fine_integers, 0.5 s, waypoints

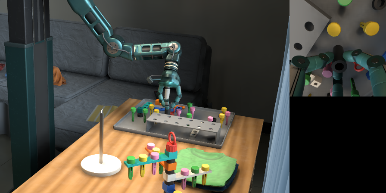R 545 37 85, 0 1 -100, -10 100 1, 20, tips 0 -16 152, 17 10 152, -17 10 152. Base. Camera 965 -1640 702, -28 90 -32, 95 31 5
54529,3707,8472,-1539,31376,87,1984,0,-1604,15193,1688,975,15197,-1656,956,15186,0,0,0

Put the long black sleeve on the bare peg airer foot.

56880,-10708,20836,691,31375,80,485,0,-893,14914,759,416,14778,-767,420,14781,11,0,5
